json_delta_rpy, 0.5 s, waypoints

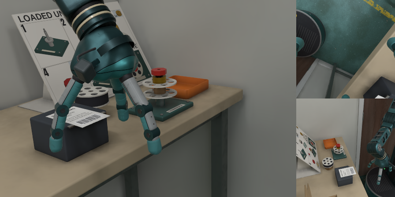R 403 359 118, 0 0 -100, 100 0 0, 148, tips 0 -84 153, 73 42 153, -73 42 153. Base. Camera -1 746 346, 62 -73 -30, -77 -63 -5

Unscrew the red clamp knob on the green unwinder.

{"arm": {"position": {"x": 35.7, "y": -27.9, "z": 6.7}, "rotation": {"roll": -0.7, "pitch": -1.4, "yaw": -7.9}, "grip": 0.84, "thumb": {"thumb_x": 0.0, "thumb_y": 14.3, "thumb_z": 0.2}, "index": {"index_x": -12.9, "index_y": -7.3, "index_z": 0.3}, "middle": {"middle_x": 13.0, "middle_y": -7.3, "middle_z": 0.3}}, "base": {"forward": 0.1, "left": 0.0, "turn_left": 0.0}}
